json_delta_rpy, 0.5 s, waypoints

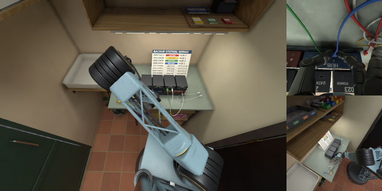R 581 306 45, 65 18 -74, -25 97 1, 10, tips 0 -16 174, 30 121 160, 0 17 177, -30 126 155. Base. Camera 7 223 896, 53 16 -83, 28 -96 0

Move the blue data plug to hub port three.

{"arm": {"position": {"x": 10.0, "y": 2.8, "z": -0.2}, "rotation": {"roll": 0.3, "pitch": -0.3, "yaw": 0.1}, "grip": 0.00, "thumb": {"thumb_x": 0.0, "thumb_y": 27.4, "thumb_z": -15.1}, "index": {"index_x": 0.0, "index_y": 5.3, "index_z": -5.2}, "middle": {"middle_x": 0.0, "middle_y": -43.3, "middle_z": -26.0}, "ring": {"ring_x": 0.0, "ring_y": 0.7, "ring_z": -0.9}}, "base": {"forward": 0.2, "left": 0.0, "turn_left": -0.1}}
